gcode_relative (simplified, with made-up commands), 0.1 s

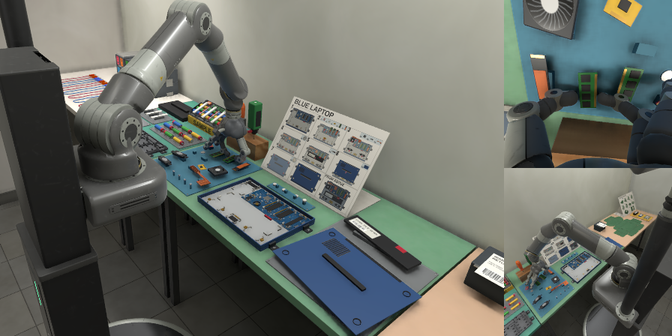R 619 284 15, 1 0 -100, -14 99 0, 31, tips 0 -29 158, 30 124 157, 0 26 160, -30 124 157. Base. Camera -224 -868 737, 56 68 -47, 79 -61 5

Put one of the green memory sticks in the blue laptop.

G91 G1 X0.0 Y0.0 Z0.0 A0.0 B0.0 C0.0 S25.7
M100 (thumb) 0.0 4.0 -0.6
M100 (middle) 0.0 -4.2 -0.4
